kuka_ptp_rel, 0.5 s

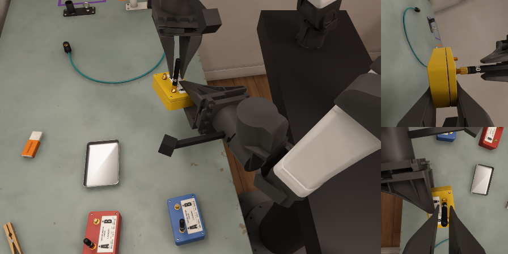R joints 26 15 88 64 81 105, 393 -62 194, 13 24 -96, 97 18 18, 16. L joints 48 30 142 -75 73 -105, 383 -73 131, 42 -90 -13, -14 -20 97, 27. Camera 381 296 559, -2 -56 -83, -100 2 1

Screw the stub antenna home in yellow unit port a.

R: PTP_REL {A1 0.68, A2 -0.84, A3 1.33, A4 -0.60, A5 0.00, A6 9.63}
R: GRIP(22.4)
L: PTP_REL {A1 0.00, A2 0.00, A3 0.00, A4 0.00, A5 0.07, A6 0.00}
L: GRIP(17.4)
